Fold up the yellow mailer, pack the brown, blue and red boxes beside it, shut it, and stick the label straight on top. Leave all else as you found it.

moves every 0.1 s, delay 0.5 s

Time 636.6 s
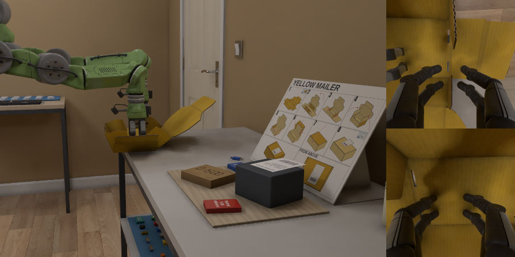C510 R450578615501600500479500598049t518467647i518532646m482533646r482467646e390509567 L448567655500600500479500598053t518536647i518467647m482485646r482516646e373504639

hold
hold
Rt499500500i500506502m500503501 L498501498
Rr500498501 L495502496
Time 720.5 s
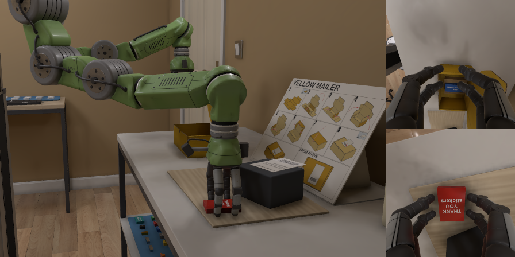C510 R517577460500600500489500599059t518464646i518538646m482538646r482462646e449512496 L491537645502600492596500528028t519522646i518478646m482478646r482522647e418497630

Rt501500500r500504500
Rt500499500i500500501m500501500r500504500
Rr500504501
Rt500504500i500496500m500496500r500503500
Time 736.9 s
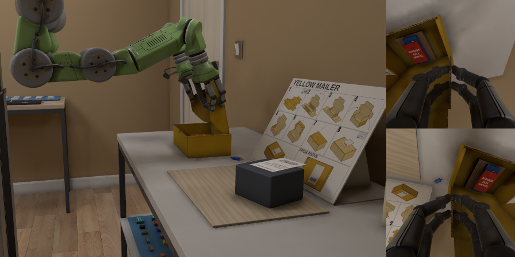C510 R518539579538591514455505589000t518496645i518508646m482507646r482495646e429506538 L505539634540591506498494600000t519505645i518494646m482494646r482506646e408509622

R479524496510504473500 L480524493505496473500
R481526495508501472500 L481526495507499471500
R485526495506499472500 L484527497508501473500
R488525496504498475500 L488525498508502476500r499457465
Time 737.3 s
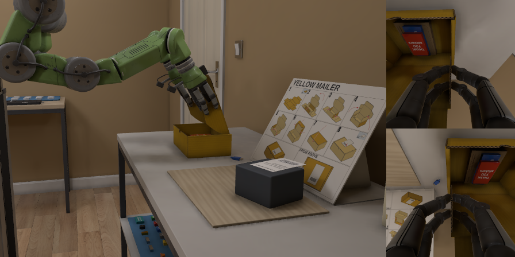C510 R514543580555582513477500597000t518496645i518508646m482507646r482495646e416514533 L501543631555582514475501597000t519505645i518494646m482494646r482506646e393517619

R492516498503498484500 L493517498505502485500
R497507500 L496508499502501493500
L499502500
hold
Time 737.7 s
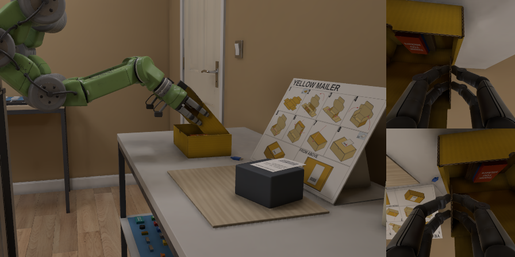C510 R507552579581555519480496598000t518496645i518508646m482507646r482496646e396526520 L494551629581555522472504596000t519505645i518494646m482494646r482506645e368529618

Rt500524484i500464475m500464475r500535474 Lt500476485i499535475m499535475r499465476
Rt500509496i500486494m500486494r500514494 Lt500491496i500514494m500513494r500487494
Rt500499500i500500501m500500501r500500501 Lt500501500i500500501m500500501r500500501
Rt500499500i500501500m500501500r500499500 Lt500501500i500499500m500499500r500501500
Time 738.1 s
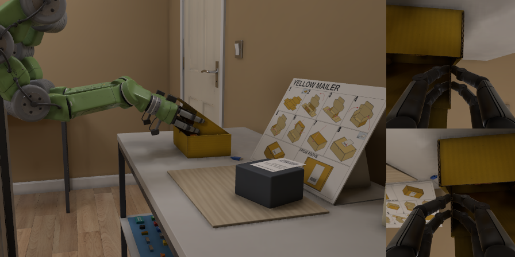C510 R505555579588543522477497597000t518496645i518508646m482507646r482495646e391529515 L493555629588542522474503597000t519505645i518494646m482494646r482506646e361532618

Rt500499499i500502499m500501499r500499499 Lt500501499i500498499m500499499r500501499
Rt500499499i500502499m500502499r500499499 Lt500501499i500498499m500498499r500501499
Rt500495499i500506500m500505499r500494499 Lt500504499i500494499m500494499r500505499
Rt500492500i500507500m500508500r500491499 Lt500507500i500493501m500492500r500507500
Rt500491501i500504501m500505501r500492500 Lt500507500r500507500
Rm500503501r500496501 Lt500505501r500504501
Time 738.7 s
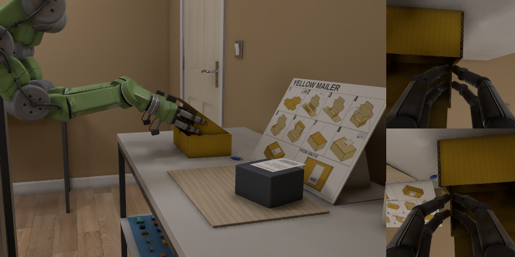C510 R505555579588542522477497597001t518493646i518510646m482509647r482492647e391529516 L493555629588542522474503597001t518509646i518492646m482492647r482509647e361532618

Rt500498501 Lt500501501r500501501
Rt500501500 Li500499500
Lt500498500
hold
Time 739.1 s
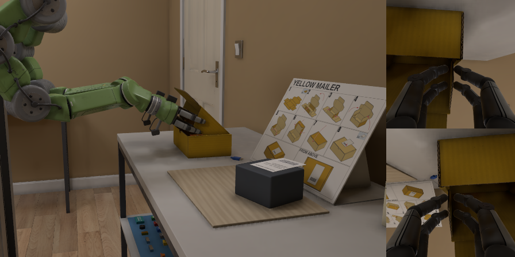C510 R505555579588543522477497597015t518485646i518516646m482515646r482485646e391529516 L493555629588542522474503597014t518516646i518486646m482485646r482515646e361533618

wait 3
R500500500 L500500500
hold
L500500500
hold
hold
Le501504500
hold
hold
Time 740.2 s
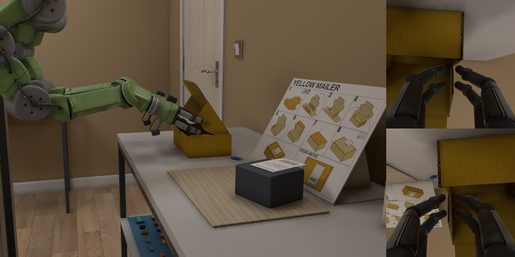C510 R506556579588543522477497597016t518484647i518516647m482516647r482484647e392529516 L493556629588542522474503597016t518516646i518484646m482484646r482516647e361533618

hold
hold
hold
hold
hold
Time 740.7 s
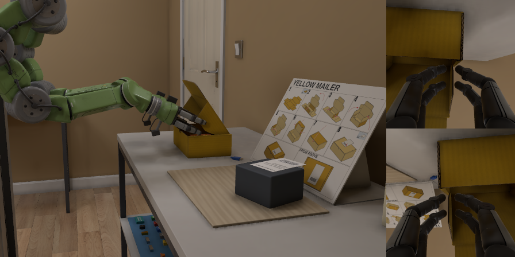C510 R506556579588543522477497597016t518484647i518516647m482516647r482484647e392530516 L493555629588542522474503597016t518516646i518484646m482484646r482516647e361534618

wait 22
R489498496497500505500 L489498498500500506500
R480497492495499511500e494492494 L478497497499500512500e496494501
R478494487493499516500e496494497 L473494500499500517500
R483493480491501519500 L474493508499498521500
R494491470487505525500 L480490524499495529500
R506489462483506529500 L485488537499492534500
R522479467482493525500e548491533 L495474535497495531500e561479503
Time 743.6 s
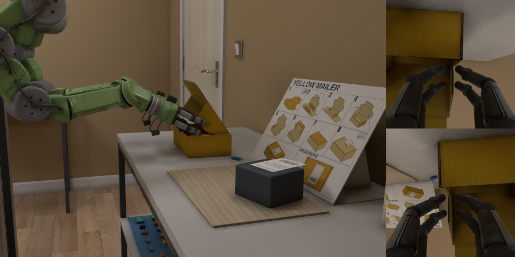C510 R503555578586547521478498597016t518484647i518516647m482516647r482484647e390528514 L491555628585547522474502597016t518516646i518484646m482484646r482516647e360532618

R534472476484478519500e557495530 L504462527494499525500e566480508
R541467484486468515500e566490524 L509454521492502520500e568478513
R542466488487465512500 L509455519492502517500
R539468497486465507500 L505470513495501511500e539477512
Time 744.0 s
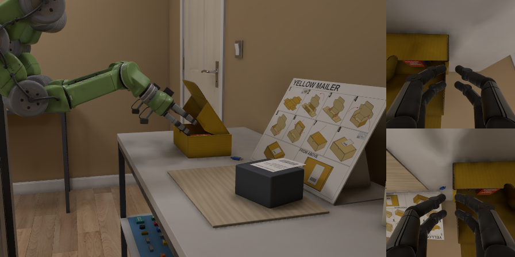C510 R497553568569572510480506598016t518484647i518516647m482516647r482484647e395523520 L480553634565572525470494595016t518516646i518484646m482484646r482516647e368525617

R535471507485465503500 L500486506
R532475517484465501500 L498497501
R531478523485464501500
R530484530486464501500
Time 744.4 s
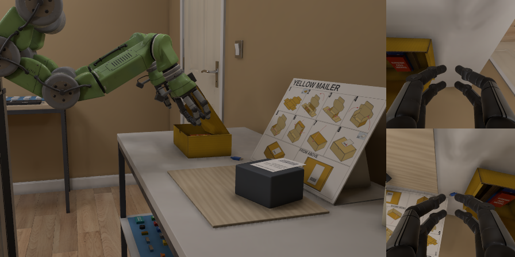C510 R511543559545589509448518584016t518484647i518515647m482516647r482484647e420519530 L481539645538591518472492596016t518516646i518484646m482484646r482516647e393516622

R530487534487464502500
R529489536487464502500
R527489534488466502500
R516492522492478500500
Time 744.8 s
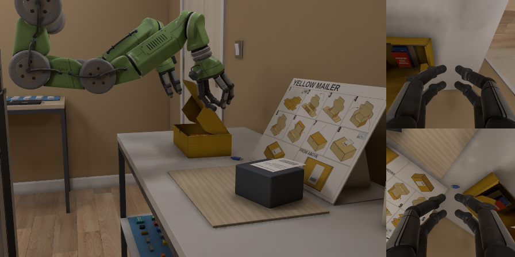C510 R525533562535593510414528543016t518484647i518515647m482516647r482484647e440508536 L482534647532594516473493596016t518516646i518484646m482484646r482516647e397514623

R505496509
hold
hold
R499500500
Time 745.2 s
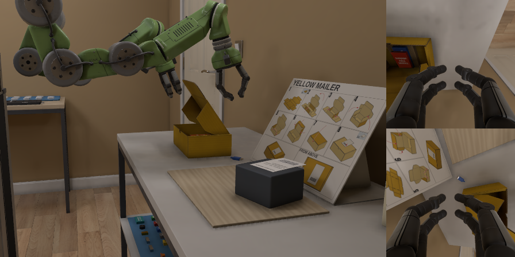C510 R538528575526596507404526490016t518484647i518515647m482516647r482484647e457496546 L482534647532594516473493596016t518516646i518484646m482484646r482516647e397514623

hold
R495504510t500495500i500506500m500505500r500495500 Lt500506500i500494500m500494500r500506499
R486512526t500489500i500512500m500511500r500489500 Lt500512500i500488500m500489500r500511499
R479518539t500489500i500512500m500511500r500489500 Lm500489501r500511500
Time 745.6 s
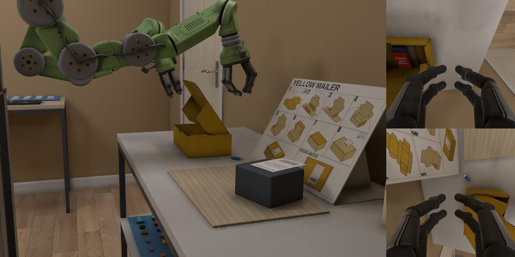C510 R541526579525597506406526476016t518484647i518515647m482516647r482484647e459494548 L482534647532594516473493596016t518516646i518484646m482484646r482516647e397514623

R477520544500500500500m500508500
R479520541
R482522535 Lm500499500
R486524524
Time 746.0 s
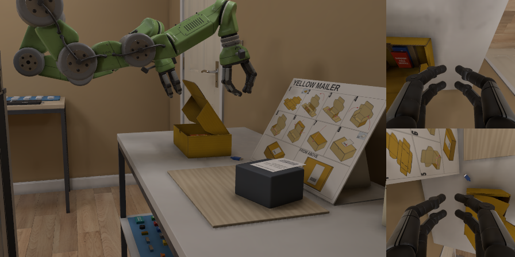C510 R540528582525597506406526476021t518481647i518518647m482518647r482482647e457496550 L482534647531594516473493596021t518519646i518482646m482481646r482518646e397514623

R491525514
R493525508
R495524506
R494526506 L497499488499501499500
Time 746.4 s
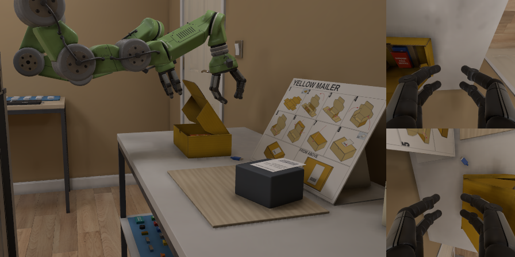C510 R531536599525597506406526476040t518472647i518528647m482527647r482473647e453499557 L482534647532594516473493596039t518528646i518472646m482473647r482527647e397514623

R494527506 L495500468499501496500
R495522505 L493500452499501494500
R496512502m500502500 L492501445499501494500
Ri500502500 L492501445499501494500
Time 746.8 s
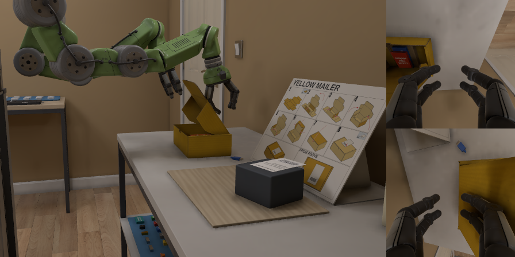C510 R528546605525597506406526476040t518472647i518528647m482527647r482472647e450504559 L482534647532594516473493596039t518528646i518472646m482472647r482527647e397514623

L493502445498502494500
Ri500503501 L493507454497502498500i500497501
Ri500504501 L492516469496501505500
L491524484496500510500i500497501
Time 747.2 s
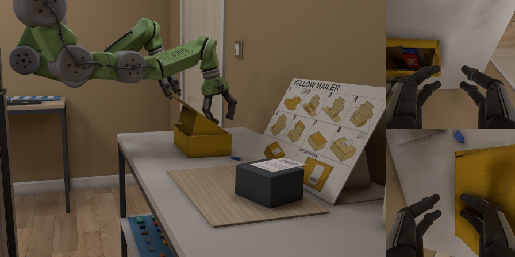C510 R527555608525597506406525476039t518472647i518527646m482526647r482472647e449507559 L480534634537592514474496596039t518528646i518472646m482472647r482527647e390516618

L491530493496500512500
R503500500 L492532497497500512500
R510501502i500499500 L493532498497500510500
R514503503 L494532498497500508500i500498500
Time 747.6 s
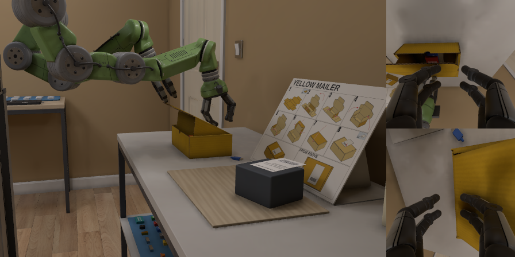C510 R526556608525597506406526476039t518472647i518527646m482527646r482472647e449508559 L478536614542590512475499597038t518528646i518473646m482472647r482527647e385518616

R513504503 L493533498498500508500
R509505502 L494532499499501507500
R504505501 L497529499
R501506500 L499528500i500501500m500499500
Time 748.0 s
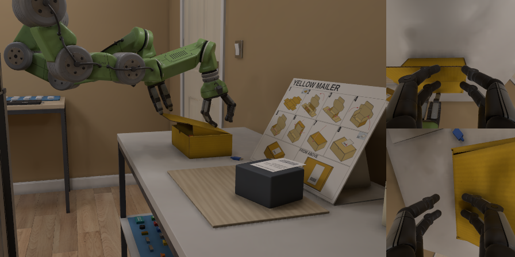C510 R527556608525597506406526476042t518472647i518530647m482528647r482472647e450507560 L474548611527596507475499597040t518528646i518472647m482472647r482527647e387518616

R499507499 L499530499
R500507499i500501500 L500533500r500501501
L502531500499500500500i500501500r500503501
Ri500504501 L502526501r500504502
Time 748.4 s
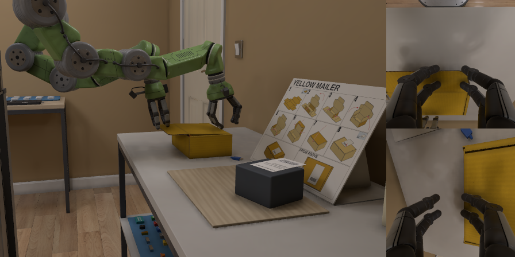C510 R532558609525597506406526476041t518472647i518528647m482528647r482472647e454505561 L472562610517598505475500597041t518528646i518471647m482473647r482527647e387520616

Ri500505501
Ri500506502m500505502 L502504500r500503502
R498505499i500507502m500506502 Lr500500501
Ri500508502 Lr500499500
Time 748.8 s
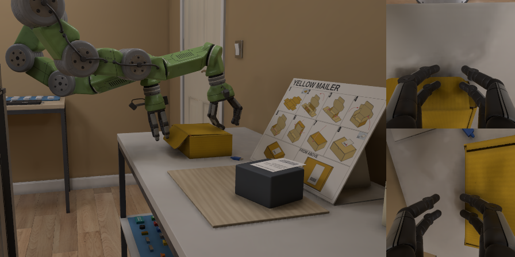C510 R533559609525597506406526476037t518472647i518524646m482525646r482472647e454505561 L472572610517598505475499597040t518528646i518471647m482472647r482525645e386525616

Rm500506502 L503496499500499500500
Ri500509502m500507502 L508490497500497500500r500499499
Rm500508502 L512485497
Ri500510502 L513481499500498499500
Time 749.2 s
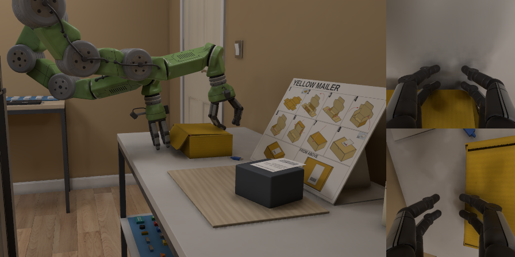C510 R533560610525597506406526476037t518472647i518524646m482525646r482472647e454505561 L472578611517599504476500597040t518528646i518472647m482472647r482530647e386526616

Ri500510502m500509502 L512480500
Ri500511502 L511478501m500495501
L509478501
Ri500512502m500510501 L506477500m500494501
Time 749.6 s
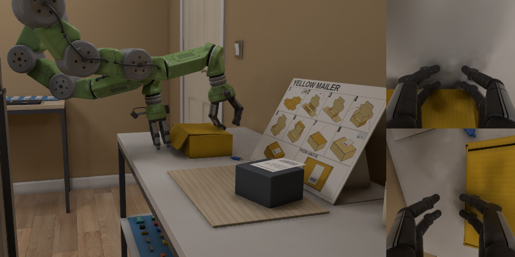C510 R533559610525597506406526476037t518472647i518525646m482525646r482472647e454505561 L474576610516599505474500596040t518528646i518472647m482474646r482528647e388525616

L503478500m500494501r500499500
Ri500513502m500510501 L502477499m500494501
Rm500511501 L504481500m500494500
L507488501
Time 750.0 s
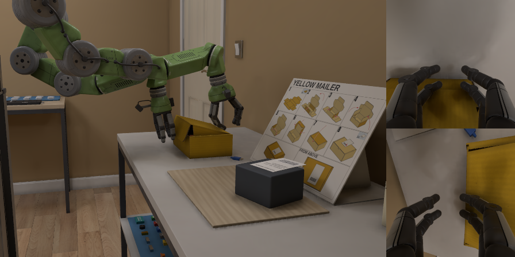C510 R533559610525597506406526476038t518472647i518525646m482526647r482472647e454505561 L478569611517598505473500596040t518528646i518472647m482475646r482529647e393522615

Ri500512501 L510494502m500495500
L512498502
Rm500507501 L510498502
Rm500506501
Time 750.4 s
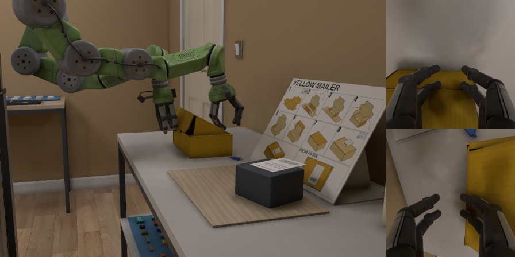C510 R534559610525597506406526476039t518472647i518527647m482528647r482472647e455504561 L479561611517598505473500596040t518528646i518472647m482473647r482528647e394518615

Ri500510500
Ri500509500m500505500
Rm500504500 Lm500498501
L501498498
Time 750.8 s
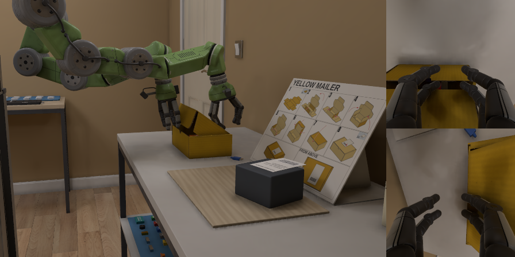C510 R534559610525597506406526476041t518472647i518529647m482530647r482472647e455504562 L482560612516599505473500596040t518528646i518472647m482471646r482528647e398518615

Rm500504501 L501500497
Rm500504501 L500502497m500499500
Ri500509501m500503501 L500502497500499500500
R496503497500499499500 L500503496
R495493496500498499500 L500504496500499500500r500499499
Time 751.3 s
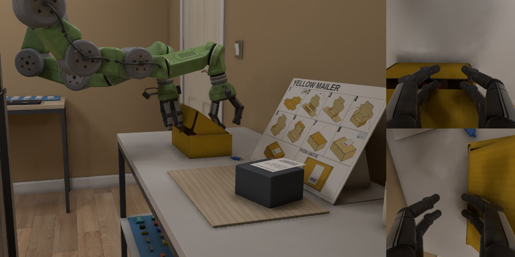C510 R533559610524597506406525476040t518472647i518528647m482530647r482472647e455504562 L483560612516599505473500596040t518528646i518472647m482470647r482528647e398518615

R492481494500497499500m500502500 L500502497m500498500
R486472493m500499500
R477469492i500496499m500497499 L498500499m500499500
R470467491500499500500i500492499m500496499 Lm500499500
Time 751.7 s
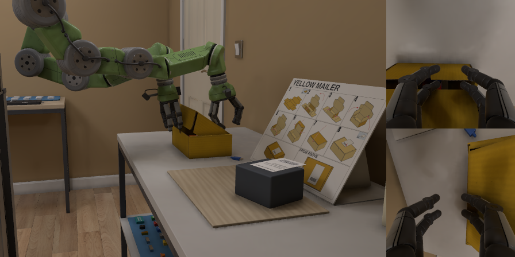C510 R533559610524597506406525476040t518472647i518528647m482530647r482472647e455504561 L483561611516599505472500596040t518528646i518472647m482472647r482529647e398518615

R473476491
R484493494
R494508498
R499514500 Lm500500501r500500501
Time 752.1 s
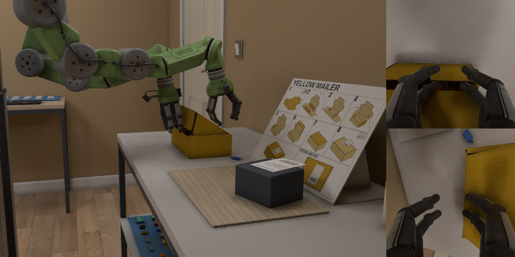C510 R529551608525597507407526473049t518472647i518537648m482531647r482472647e450505559 L483562610516599505471500596040t518528646i518472647m482471647r482528646e398518615

R499516500
R499517499
R499516499
R499517499
